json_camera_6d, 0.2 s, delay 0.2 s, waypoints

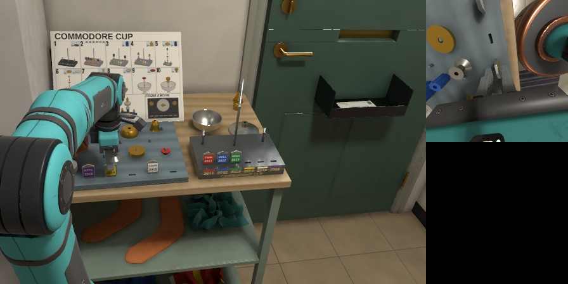R -280 57 1196, -8 82 57, 22 57 -79, 19. Camera 1590, 8 -82 -57
{"arm": {"position": [-0.280, 0.057, 1.196], "rotation": [0.973, -0.058, 0.223, 0.216, 0.569, -0.793], "gripper": 0.019}}

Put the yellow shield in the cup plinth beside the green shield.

{"arm": {"position": [-0.281, 0.071, 1.206], "rotation": [0.976, -0.048, 0.212, 0.201, 0.567, -0.798], "gripper": 0.019}}
